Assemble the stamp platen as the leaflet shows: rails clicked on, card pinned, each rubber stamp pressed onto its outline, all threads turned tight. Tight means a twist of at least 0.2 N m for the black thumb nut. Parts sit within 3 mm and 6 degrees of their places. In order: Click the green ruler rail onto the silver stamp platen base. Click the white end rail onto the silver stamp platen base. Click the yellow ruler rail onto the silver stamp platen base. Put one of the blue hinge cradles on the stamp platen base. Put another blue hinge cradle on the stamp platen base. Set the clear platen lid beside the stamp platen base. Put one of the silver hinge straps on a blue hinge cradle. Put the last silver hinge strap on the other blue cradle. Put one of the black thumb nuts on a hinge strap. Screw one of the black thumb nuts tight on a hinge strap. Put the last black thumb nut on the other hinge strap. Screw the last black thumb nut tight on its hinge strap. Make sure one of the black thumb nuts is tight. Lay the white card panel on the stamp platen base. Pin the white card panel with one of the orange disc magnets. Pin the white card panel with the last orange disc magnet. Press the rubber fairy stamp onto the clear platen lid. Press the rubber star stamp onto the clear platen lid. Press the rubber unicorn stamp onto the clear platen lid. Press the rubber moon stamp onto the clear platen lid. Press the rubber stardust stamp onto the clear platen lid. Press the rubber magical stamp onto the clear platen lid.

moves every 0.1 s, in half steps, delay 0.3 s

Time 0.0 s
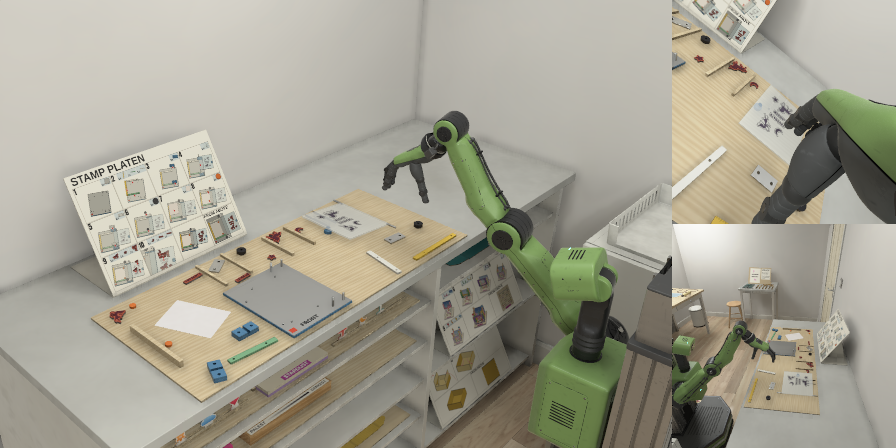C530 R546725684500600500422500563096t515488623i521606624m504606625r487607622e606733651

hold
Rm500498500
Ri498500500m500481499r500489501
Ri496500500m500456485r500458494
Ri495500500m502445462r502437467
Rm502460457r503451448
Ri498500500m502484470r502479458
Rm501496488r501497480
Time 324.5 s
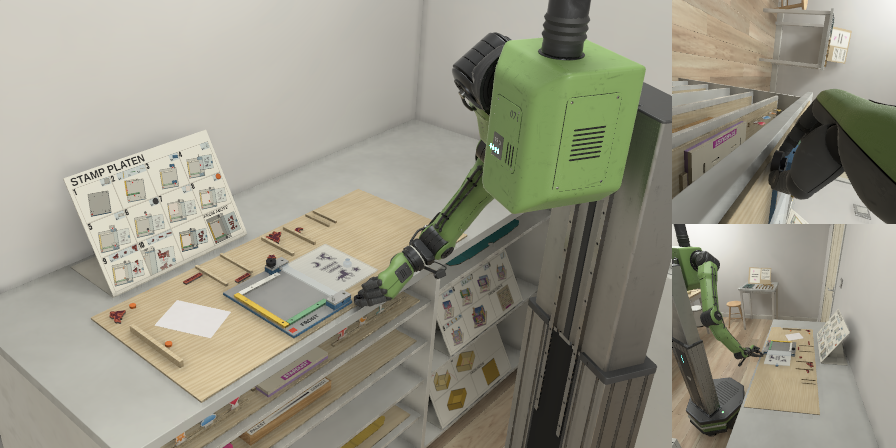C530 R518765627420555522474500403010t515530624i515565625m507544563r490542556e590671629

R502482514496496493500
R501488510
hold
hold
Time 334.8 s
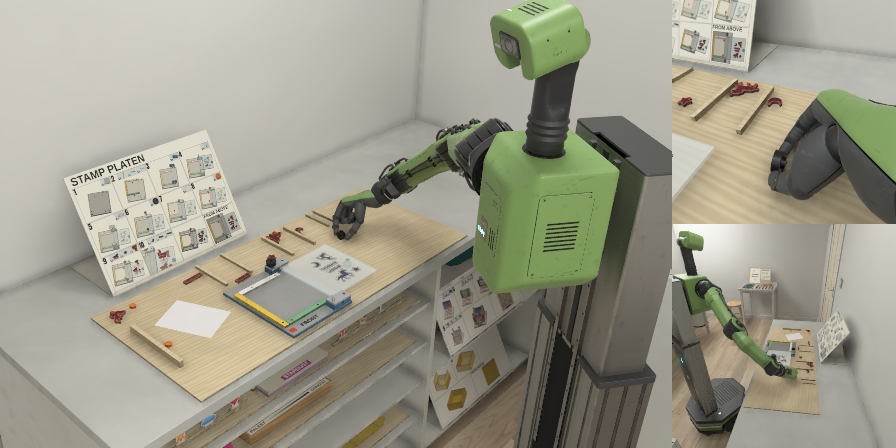C530 R508765702466584458423500563012t515528624i515567625m507544563r490542556e572683658

Rt500496500i500501500m500499507r500499505
Ri500501500m500499507r500498506
Ri500501500m500500506r500499506
Rm500500504r500500505
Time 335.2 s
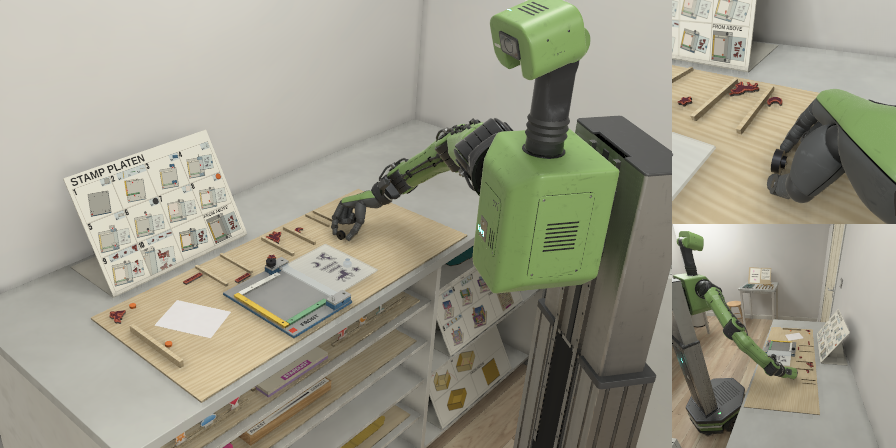C530 R508765701466584458423500563018t515524624i515571625m507544565r490541558e572683658

Rr500500503
Rm500500502
Rt500499500
hold
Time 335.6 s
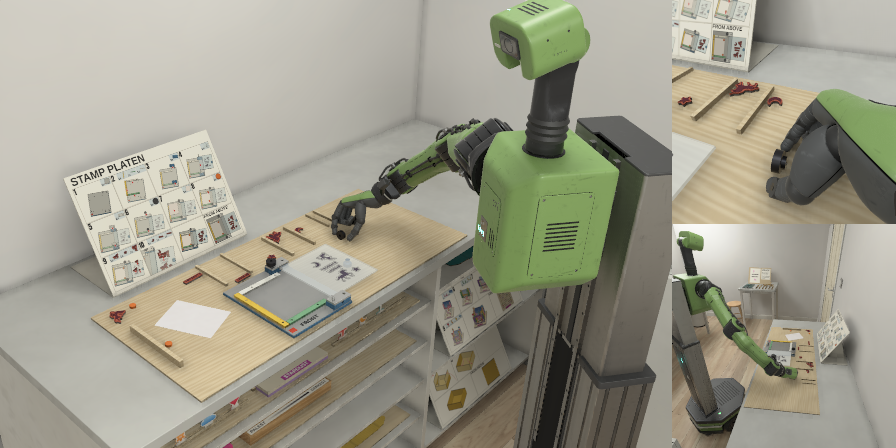C530 R508765701466584458423500563020t515522624i515572625m507543573r490540565e572683658

hold
R500484500498496501500
R498470501496492501500
R490462507503488497500
R483464513515484494500
R473472516528482488500
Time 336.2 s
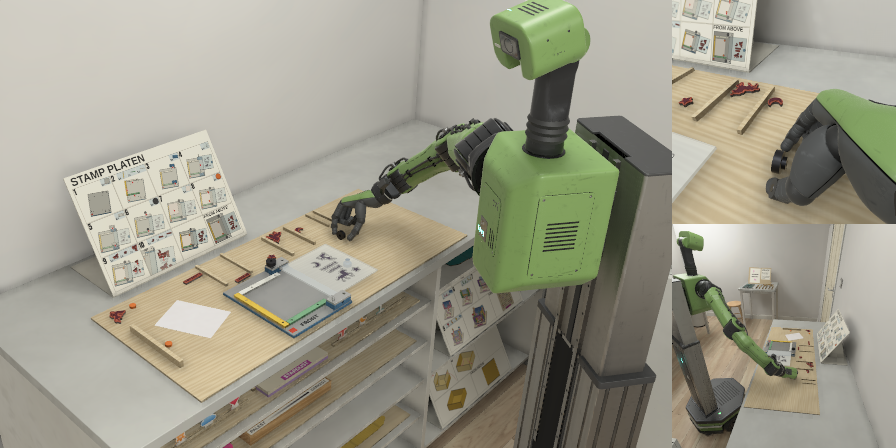C530 R507763702466583456421500561021t514522624i515572625m507543574r490540566e571681658

R469482517536482486500
R465486516539482485500
R466488512539482485500
R465492510539482485500
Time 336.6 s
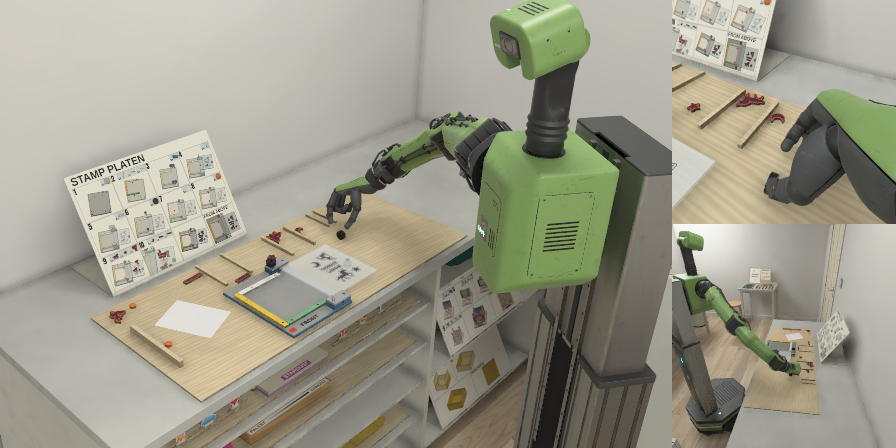C530 R503757705477591465414498551021t514522624i515572625m507543574r490540566e567673661

R467496507542482486500
R467500507542484488500
R469500509543488490500
R474502509543490490500
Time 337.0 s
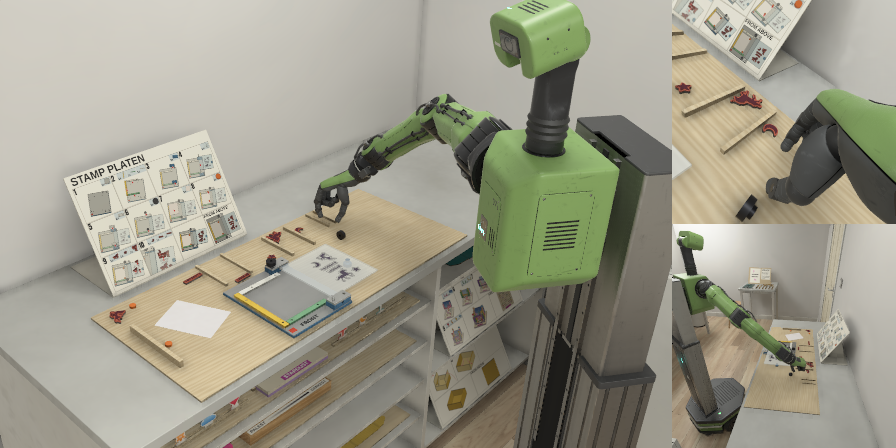C530 R497755709491599491408495538021t514522624i515572625m507543574r490540566e561664662

R479502506543490490500
R485502500543492490500
R495502495544494488500
R505502488544496486500
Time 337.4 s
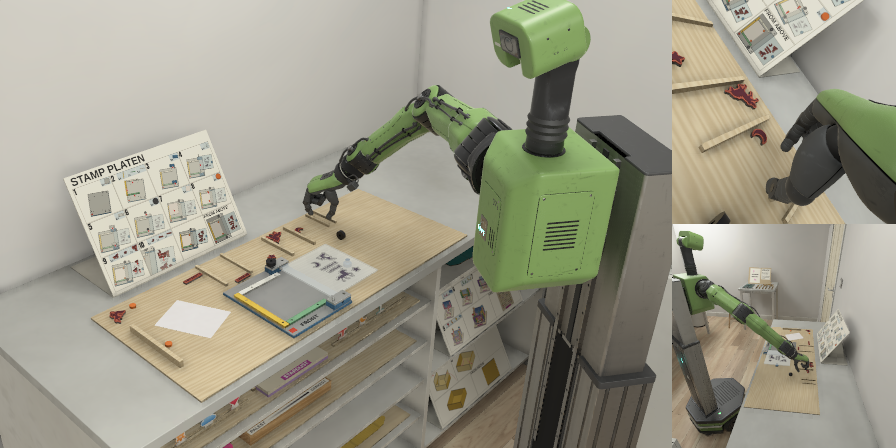C530 R490755712499596527404492526021t514522624i515572625m507543574r490540566e557661662

R516502481543496484500
R528504474540498481500e513508501
R537504469540502479500e519518501
R541498474536512482500e529534498
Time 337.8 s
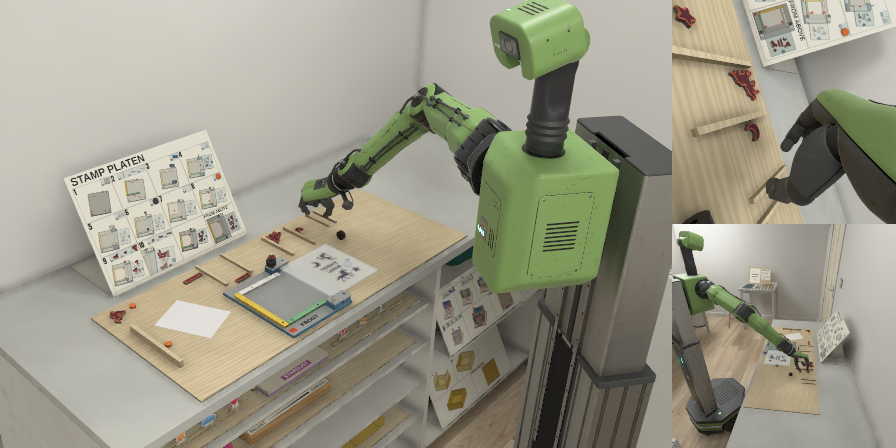C530 R490755711506585553402494520021t514522624i515572625m507543574r490540566e558662662

R541488482532522489500
R533488493524534496500
R524496496513542503500
R517508487504544507500
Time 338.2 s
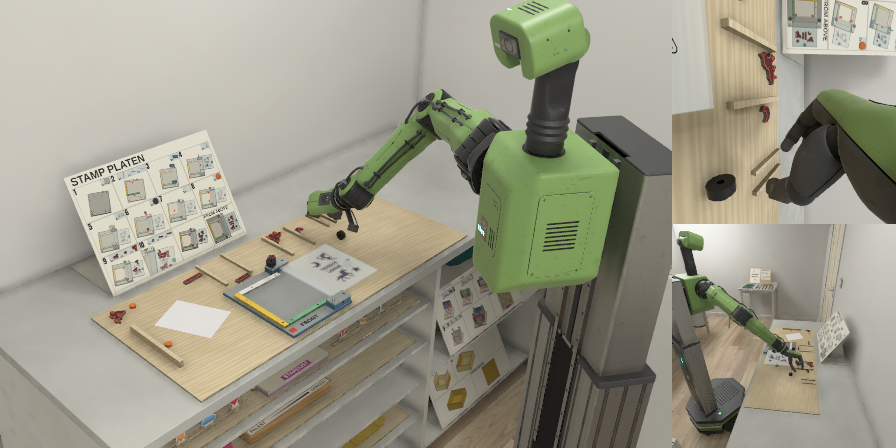C530 R499755706520565574403502525021t514522624i515572625m507543574r490540566e563668662

R511514478498540507500
R505516472495532504500
R501514473494522502500
R500508484
